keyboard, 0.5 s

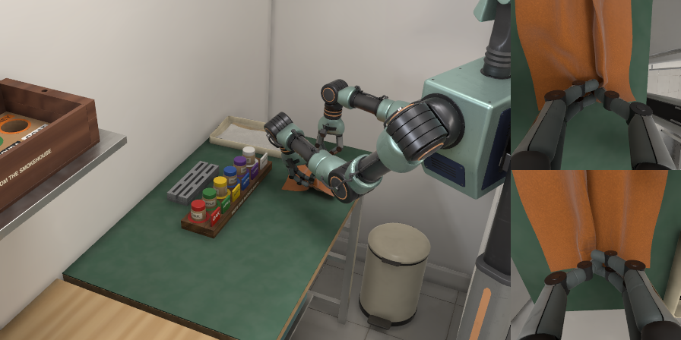R 268 1074 1781, -2 100 -4, -90 0 43, 0, tips 0 0 141, 12 1 144, -12 2 144. L 188 1065 1609, 43 89 14, 83 -33 -45, 0, tips 0 7 142, 12 -4 145, -12 -6 144. Base. Camera 1106, 1 54 84, 100 -2 0

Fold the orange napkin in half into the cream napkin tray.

R> d2 r5 s1 z30 thumb 0 -39 11 index 0 39 9 middle 0 36 9
